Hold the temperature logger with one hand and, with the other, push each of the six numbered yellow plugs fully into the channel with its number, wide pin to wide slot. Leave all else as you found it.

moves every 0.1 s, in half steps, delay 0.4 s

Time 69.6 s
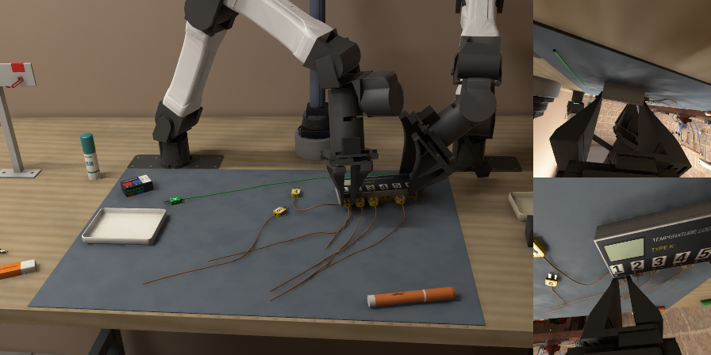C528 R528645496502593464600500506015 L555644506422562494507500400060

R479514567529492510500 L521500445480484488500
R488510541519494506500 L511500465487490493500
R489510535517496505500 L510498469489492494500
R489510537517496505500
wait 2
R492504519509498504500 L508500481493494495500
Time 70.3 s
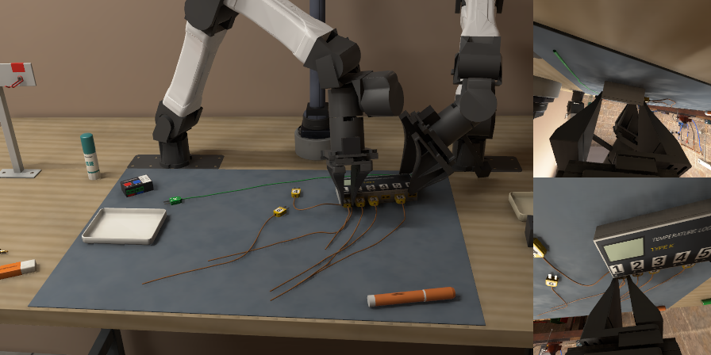C528 R527645494501593462600500503015 L554644507421561496506502400060

R498500502502500500500 L503500494498498498500
R501494484494502499500 L503504507504500499500
R506490477489504496500 L501502514506502501500
R504494489494500497500 L500500508504502501500
R501500506502498500500 L500502502502500498500
R500500508 L500500500
hold
hold
R499500504502500500510 L500500500500500500515
R499500506502500500507
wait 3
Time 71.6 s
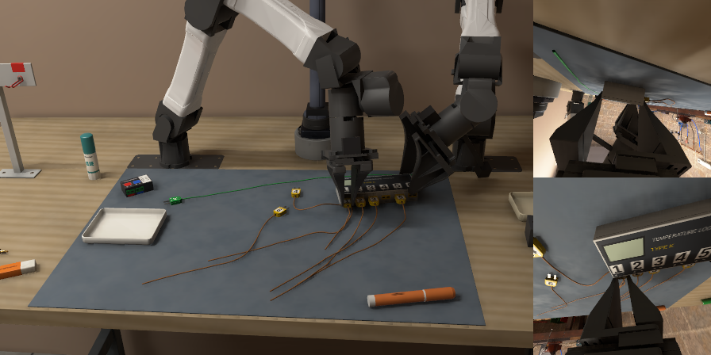C528 R528645494502593462600500503015 L554644507421561496506501400060

hold
R498484502 L500484498
R493458495500504500500 L499454496
R481442492500516498500 L492436486515494505500
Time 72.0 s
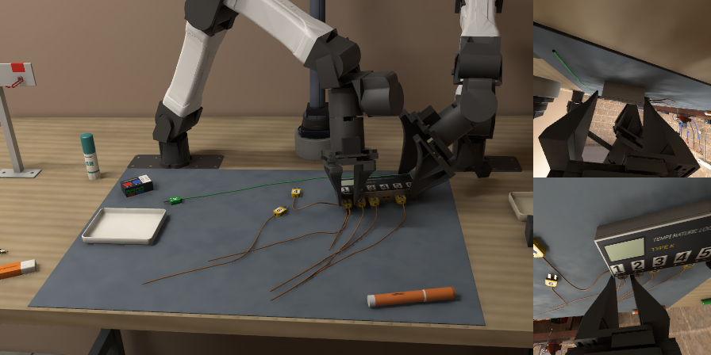C528 R528645494502593462600500503025 L554644507421561496506501400075

R457444492498538498500 L481440472534484513500
R432458493496554497500 L471454468551476520500
R421474497494560497500 L466464465559472521500
R413494506496560499500 L464470463561472522500
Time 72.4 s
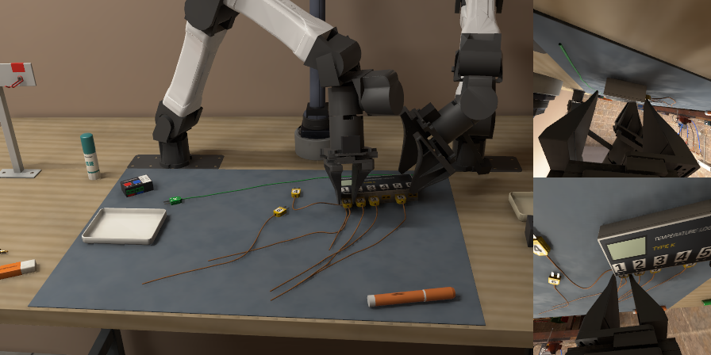C528 R526643494500593463600501502022 L554639507421561497506503400075

R413506510498560502500 L465472461561472524500
R419510511500556502500 L465470459558472525500
R427512509500548502500 L467470457559472523500
R446516506498534502500 L467472457559472523500
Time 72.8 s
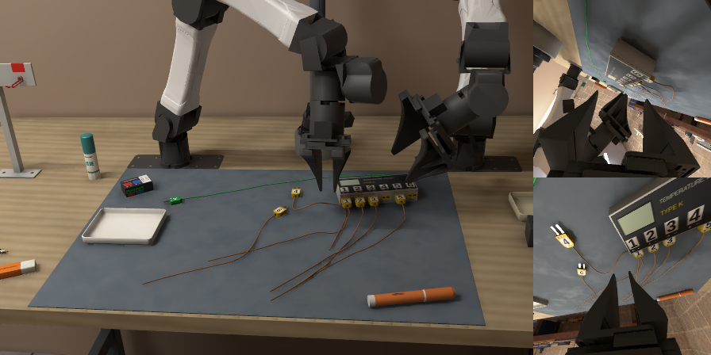C528 R515637493489593464595499467022 L549632502414551504519539410075

R464524505498520502500 L467474457559472523500
R482522501498510502500 L467476461559472523500
L467484469563474524500
L469488472565474524500
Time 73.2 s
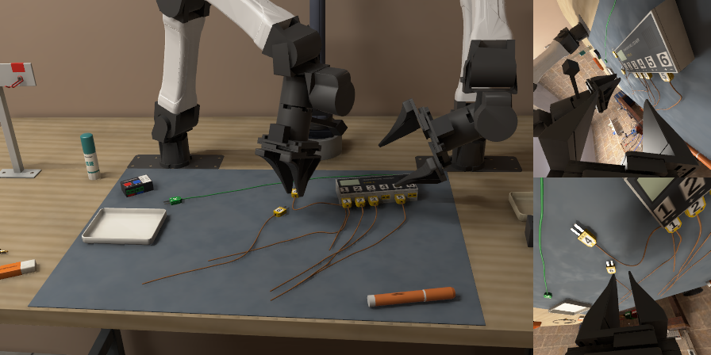C528 R501640495477593470578499437022 L542627495407536505526575439075

L468486476565476522500
L471484480557480521500
L475488483550482518500
L480494486540484514500
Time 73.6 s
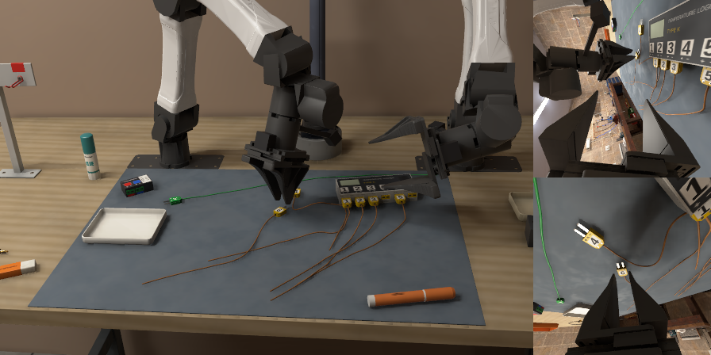C528 R499643496475593472574500433022 L536623486402521496521595478075

L486498489531488510500
L491500492519492506500
hold
hold
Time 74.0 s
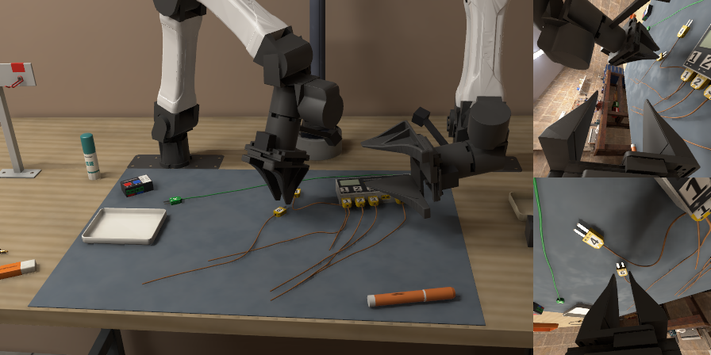C528 R499643496475593472574500433022 L530619481401510488508598516075

hold
R493518497498500502508
R491532496499498504500
R491534496
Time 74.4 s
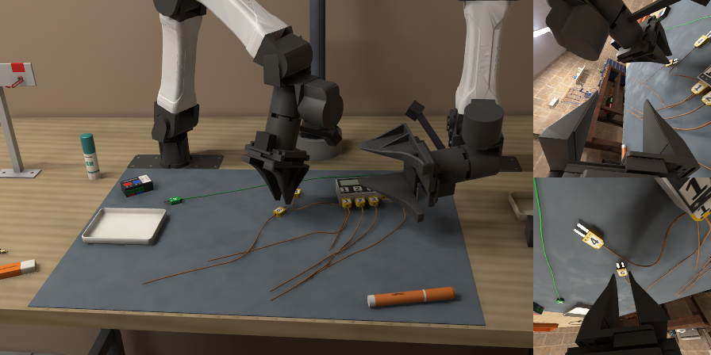C528 R498643496475593472574500433022 L529618480401508485504596526075

R494526497
R492520499
hold
hold
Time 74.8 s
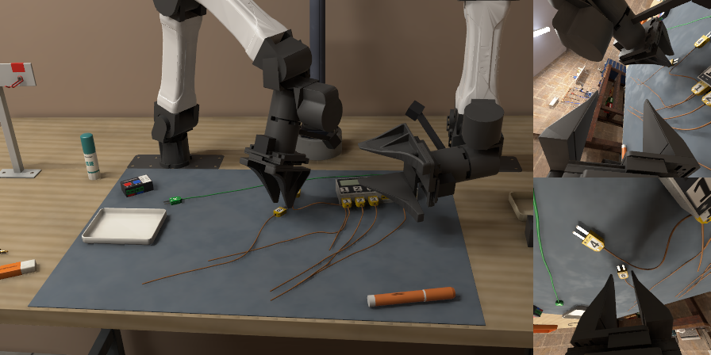C528 R498646496475593472575500434030 L529618480401508485504596526075

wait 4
R492512499501500504470
hold
hold
hold
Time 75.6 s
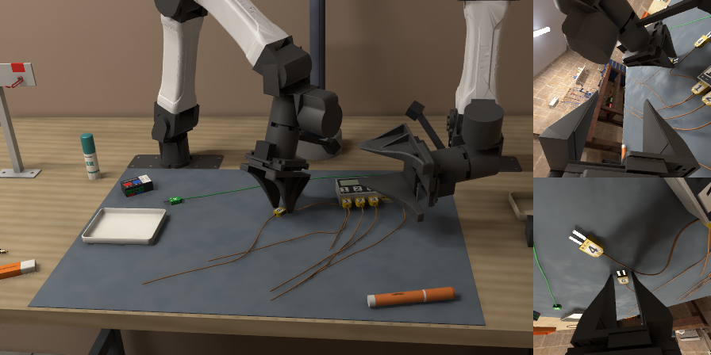C528 R498648496475593471575500434030 L529618480401508485504596526075

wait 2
R494486497500500500500 L484504501502498500460
R499458494497498493500 L472502499502498500460
R512440488491496472500 L471502501502500500468
R530432481483492448500 L478498498
